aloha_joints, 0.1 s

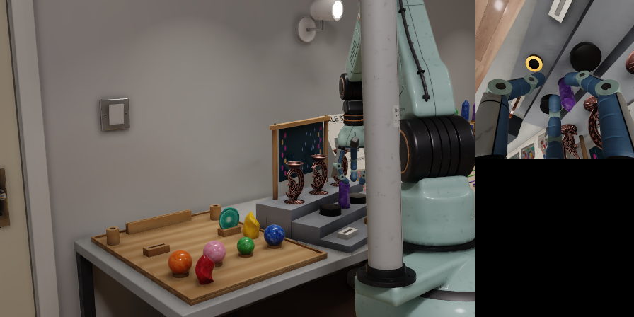R joints 34 22 111 3 43 -46, 378 -253 150, 0 -1 -100, 98 18 0, 31, tips 0 -23 146, 20 12 146, -21 12 146. Torso joints 319. Base. Camera -535 857 469, 78 -60 -18, -62 -79 -2
[0.585, 0.385, 1.944, 0.046, 0.745, -0.798, 0.22, 0.000, -0.023, 0.146, 0.020, 0.012, 0.146, -0.021, 0.012, 0.146, 0.319, 0.000, 0.000, 0.000]

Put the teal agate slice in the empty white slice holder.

[0.491, 0.318, 2.017, 0.052, 0.742, -0.683, 0.22, 0.000, -0.023, 0.146, 0.020, 0.012, 0.146, -0.020, 0.012, 0.146, 0.319, 0.000, 0.000, 0.000]
